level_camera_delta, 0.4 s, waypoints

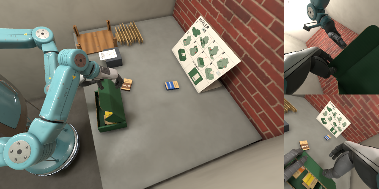R -119 558 362, -9 99 -3, 94 10 32, 48, tips 15 15 125, 21 78 125, 4 78 125. L -175 601 429, 88 36 29, -34 93 -12, 0, tips 15 -41 122, 25 -52 125, 3 -54 125. Base. Camera 1617, 4 87 50, 100 -5 0

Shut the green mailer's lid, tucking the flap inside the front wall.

R500553500500500501497t500502500i500499500m500499499 L502533500510500472500t502484494i495513494m502508496
